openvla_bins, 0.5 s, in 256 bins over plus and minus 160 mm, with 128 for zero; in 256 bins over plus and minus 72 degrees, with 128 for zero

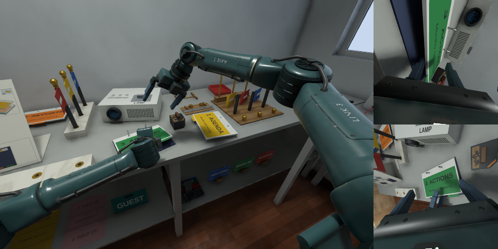R -102 -86 591, -57 63 52, 77 19 61, 110. L -146 60 595, -20 -6 98, -16 -98 -9, 50. Base. Head -22 34. Camera 433, 0 -83 -56

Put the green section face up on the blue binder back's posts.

128 128 128 128 128 128 255 134 140 111 120 129 129 116 128 128 128 128 128
